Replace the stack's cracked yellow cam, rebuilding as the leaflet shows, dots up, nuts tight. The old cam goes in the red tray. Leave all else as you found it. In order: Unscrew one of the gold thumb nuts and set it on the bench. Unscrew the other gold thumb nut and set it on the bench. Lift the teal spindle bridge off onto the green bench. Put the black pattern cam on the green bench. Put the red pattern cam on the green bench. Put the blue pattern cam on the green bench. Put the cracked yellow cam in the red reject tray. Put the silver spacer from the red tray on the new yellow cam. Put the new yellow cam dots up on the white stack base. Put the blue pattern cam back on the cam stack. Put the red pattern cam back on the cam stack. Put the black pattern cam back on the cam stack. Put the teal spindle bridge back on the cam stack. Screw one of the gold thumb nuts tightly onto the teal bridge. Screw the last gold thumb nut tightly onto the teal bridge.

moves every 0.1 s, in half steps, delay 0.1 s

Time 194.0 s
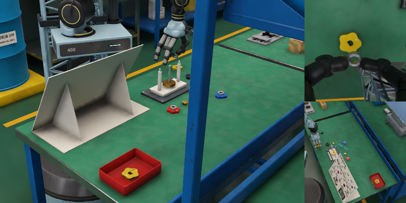C528 R534677707497600498425497433018t500477658i530595676m500518660r470594676e470511699

hold
hold
R510520490
R517540483
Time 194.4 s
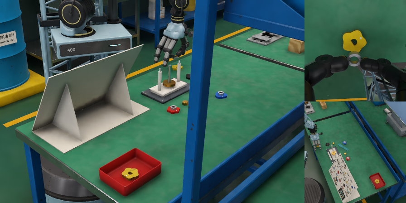C528 R534678709498600499425498434018t500477658i530595676m500518660r470594676e473512700

R513546483
R508534492
R500520498
R500512500
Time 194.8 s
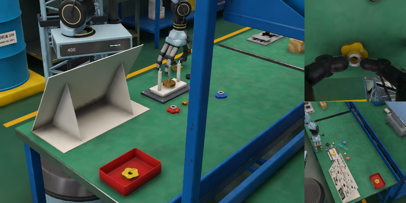C528 R536687706498600499425498434018t500477658i530595676m500518660r470594676e481516698

R500506500
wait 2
R500500500t500505498m500492497
Rt500499500m500499500
Rm500501500
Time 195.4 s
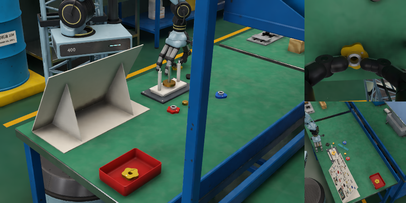C528 R536688706498600499425498434018t500477658i530595676m500518661r470594676e482517699

Rt500499500
Rt500498500m500502500
Rt500497500i500510495m500504500r500510495
Rt500494500i500517491m500507500r500520489
Rt500492500i500517490m500510500r500518490
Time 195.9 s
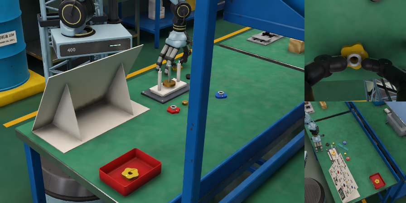C528 R536688706498600499425498434023t500475658i530600674m500521661r470599674e482517699

Rt500490500i500516489m500511500r500515490
Rt500490502i500513490m500511501r500512491
Rt500493501i500510493r500510492
Ri500506495r500507495
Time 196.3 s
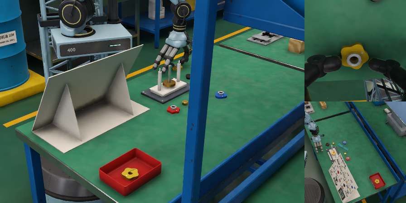C528 R536688706498600499425498434045t500464659i530619661m500533661r470619661e482517699

Ri500503497
Ri500501499
R500502500i500505496
R500508498i500505496
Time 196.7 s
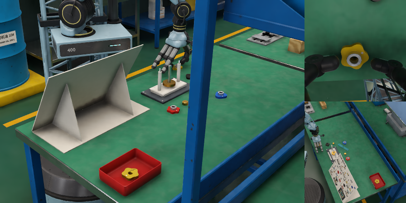C528 R536688706498600499425498434050t500462659i530621661m500536662r470624657e482517699

R500512498
R500512500
R500508500r500500499
hold
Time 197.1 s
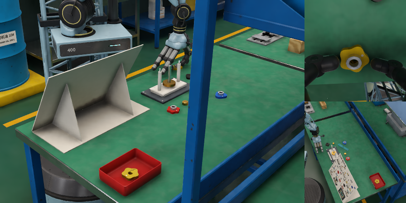C528 R536690706498600499425498434050t500462659i530624658m500536662r470624657e484518699

Rr500501499
R498500500
hold
hold
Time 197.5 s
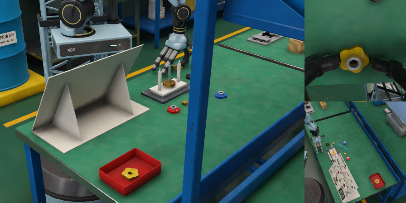C528 R536690706498600499425498434050t500462659i530623658m500536662r470625656e484519699

Rt500502499m500498499
Rt500505499m500495499
hold
Rt500504499m500496499
Rm500495499
Rm500495500
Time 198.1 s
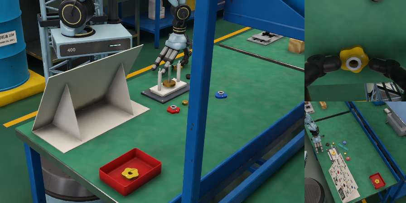C528 R536690706498600499425498434042t500466658i530623658m500531661r470625657e484519699

Rt500505499i500501499m500495498r500499501
Rt500511496i500498502m500487494r500494505
Rt500517494i500494505m500479490r500493506
Rt500518493i500491507m500476489r500493506
R500500500i500491507m500476488r500492506
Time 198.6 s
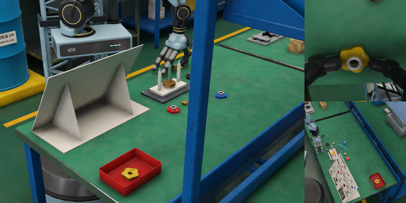C528 R536690706498600499425498434041t500467659i530621661m500531660r470621660e484519699

Ri500494505r500492506
R500500500i500497502r500492506
R500492500r500492505
R500482500i500498501r500492505
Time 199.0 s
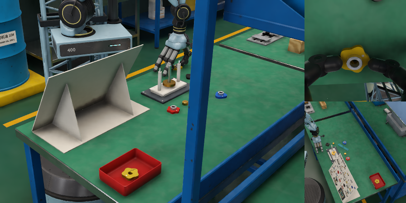C528 R536690706498600499425498434040t500467659i530609669m500531661r470612667e484518699

R498466496t500517492i500497502r500493504
R496454488500496500500i500497502r500493504
R489434466500488500500i500496502
R484420445500480500500i500498501r500495502
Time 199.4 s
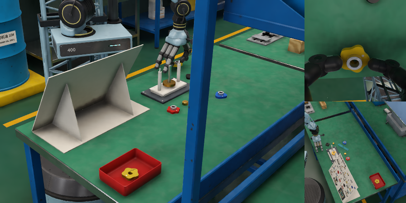C528 R536684705498600499426498433040t500467659i530607671m500531661r470603673e479515698

R479414431500472500500
R477418427500466502500i500497501r500497501
R477426421500460502500r500496501
R474432417500454502500
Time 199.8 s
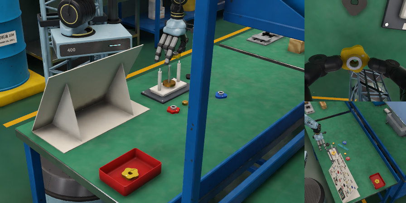C528 R532668692499600498440498420040t500467659i530603673m500531661r470597675e461508695

R474440413500448500500i500495502r500498501
R476446413500446500500
R476452411500446500500i500495502
R474456407498444502500
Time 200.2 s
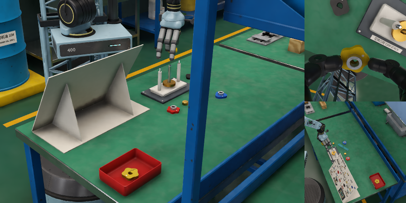C528 R527655675500600498471498404040t500467659i530598675m500531661r470595676e447504693

R474464401498448502500
R472474397500454502500
R470496399500466500500
R470518405498478500500
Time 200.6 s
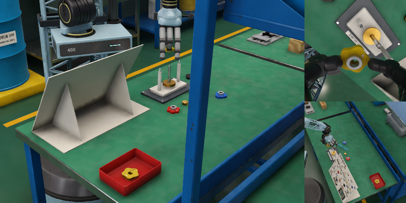C528 R522647655500600498507498400040t500467659i530595676m500531661r470594676e441503691

R479524435498488500500
R491514470
hold
hold
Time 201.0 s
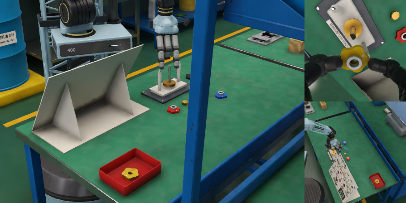C528 R518650641501600499518499402040t500467659i530595676m500531661r470594676e442504685

R524516509500502500500e515508477
R543532514502502500500e534516461
R541540512e538518462
R522534507502500500500e529514477
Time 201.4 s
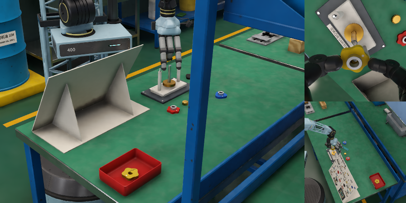C528 R522653643500600499518499402040t500467659i530595676m500531661r470594676e446505681

R504518504
R500506500
hold
hold
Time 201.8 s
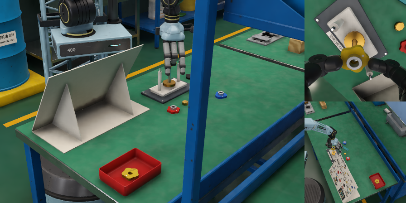C528 R525658644500600500518500402040t500467659i530595676m500531661r470594676e450507678

R500504498502500498500
R498506498504500496500
R498508500
R498508500
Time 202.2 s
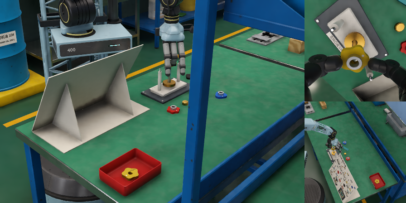C528 R525659644502600501518501402040t500467659i530595676m500531661r470594676e449508677

R502508500
R500508500
R500504500
hold
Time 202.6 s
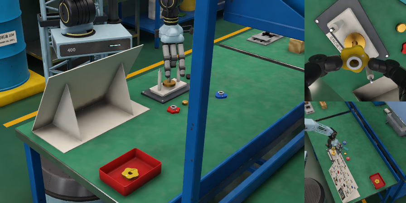C528 R524660644502600501518501402040t500467659i530595676m500531661r470594676e450508676

hold
hold
R500516500
R500534500
